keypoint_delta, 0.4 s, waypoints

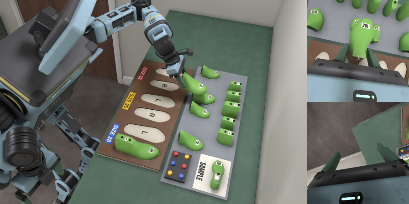R -300 801 394, 0 100 0, 47 0 88, 110. L 145 981 1008, 48 86 -14, -30 1 -95, 52. Base. Camera 1099, 0 74 67, 100 0 0

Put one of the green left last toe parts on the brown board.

R500500500 L389521381502501511494502487 B500500500
